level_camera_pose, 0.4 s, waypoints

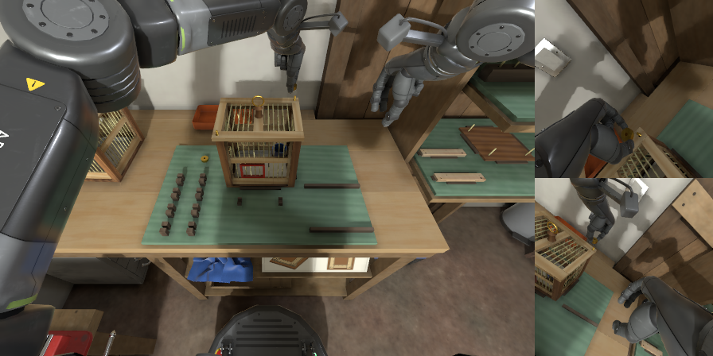R 229 267 376, 0 100 0, 0 0 100, 30, tips 15 24 125, 24 69 125, 6 69 125, -10 40 66, -21 39 60. L 65 310 559, 0 100 -1, -28 -1 -96, 10, tips 15 -29 124, 16 -63 125, 7 -45 63, -10 -43 56, -22 -41 51. Base. Head 0 50. Camera 1396, 0 79 62, 100 0 0
R557567344500600500500500600030t500500500i500500500m500500500r500500500l500500500 L516577390500600499472499404010t500500500i500500500m500500500r500500500l500500500 B500500500 E500500

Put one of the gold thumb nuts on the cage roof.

Rm500501500 L519580390500600500474500404000t501491498i501511497r500501500
